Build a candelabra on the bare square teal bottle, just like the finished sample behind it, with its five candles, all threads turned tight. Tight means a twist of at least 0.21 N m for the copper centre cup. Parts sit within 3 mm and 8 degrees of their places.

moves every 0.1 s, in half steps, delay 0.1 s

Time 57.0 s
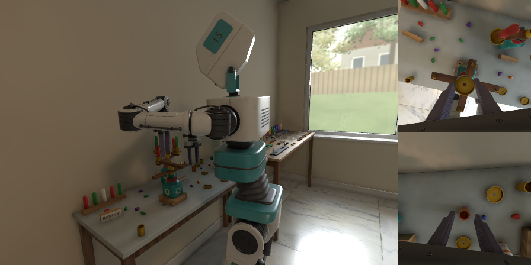C509 R484615615500600500577500563048e555525603 L453566507500600500529500596047e437512435

R498530499 L524514492
R498556499 L545526487
R499548497 L532526490
R500522500500500500460 L511520497500500500500
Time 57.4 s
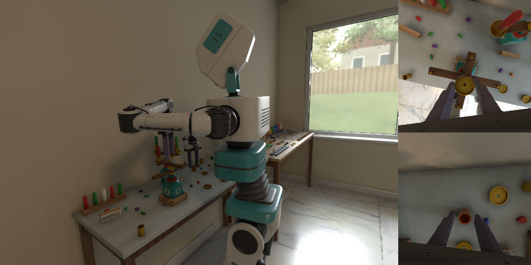C509 R484622614500600500578500563048e554527603 L459570505500600500529500596047e437513434

R500508500500500500460 L503518499
R500502500500500500460 L500518500
L499522502
L499530502
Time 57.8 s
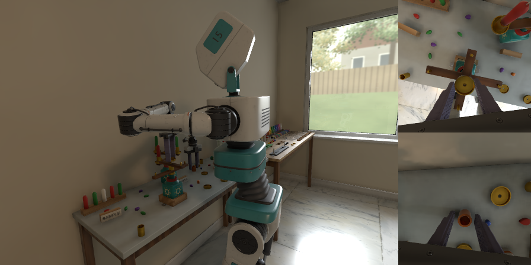C509 R484624614500600500578500563038e553529602 L460573505500600500529500596047e437515434

R497502501500500500469 L499532502
L500526500
hold
hold
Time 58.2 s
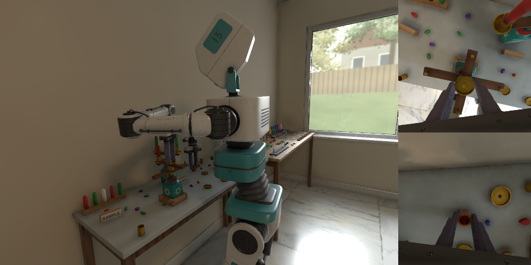C509 R484624614499600500578501563031e553529603 L459576505500600500529500596047e437517434

hold
hold
L501502498500500500515
hold
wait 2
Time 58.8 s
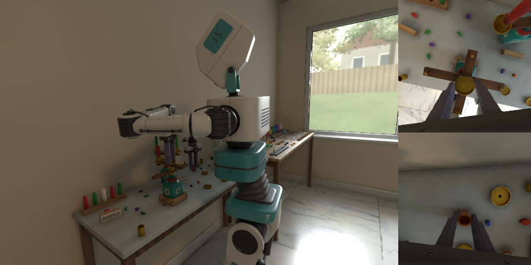C509 R484624614499600500578501563031e553529602 L459576505499600501529500596047e437517434

hold
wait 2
L499498502
hold
hold
